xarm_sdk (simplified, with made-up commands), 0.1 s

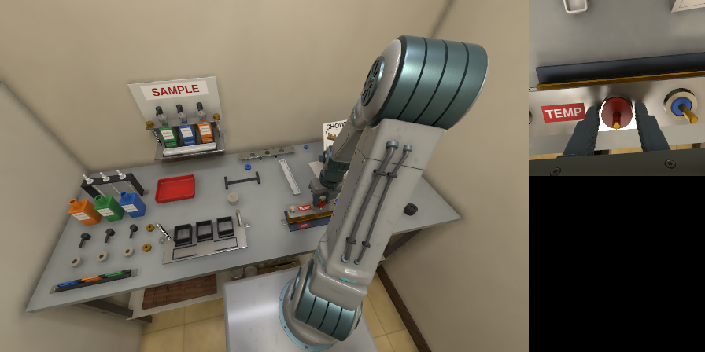R 374 -160 104, 0 0 -100, 0 -100 0, 38. Base. Head -12 49. Camera 0 134 735, 65 -13 -75, -20 -98 0
arm.set_servo_cartesian([373.7, -160.4, 104.3, 179.9, -0.1, 0.1])
arm.set_gripper_position(294)
base.move(0.0, 0.0, 0.0)
head.move(-11.7, 48.7)

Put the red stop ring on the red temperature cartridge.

arm.set_servo_cartesian([373.8, -160.4, 104.3, 179.9, -0.1, 0.1])
arm.set_gripper_position(338)
